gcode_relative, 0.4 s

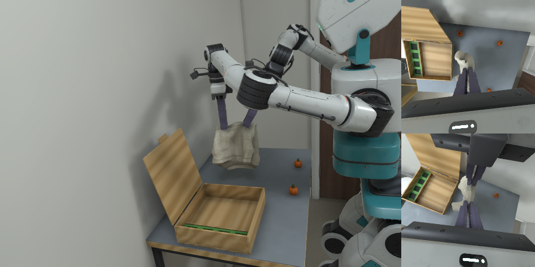R 422 118 263, 49 12 -86, 29 -96 3, 7. L 502 140 261, 1 -3 -100, 28 -96 3, 6. Base. Camera 120 1075 609, 43 -83 -34, -90 -41 -14

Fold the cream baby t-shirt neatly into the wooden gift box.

T1 G91 G1 X0.2 Y22.0 Z-0.1 A-2.5 B-0.4 C8.4 S7.3
T2 G91 G1 X-4.3 Y33.8 Z0.3 A-2.4 B-1.1 C8.6 S7.2
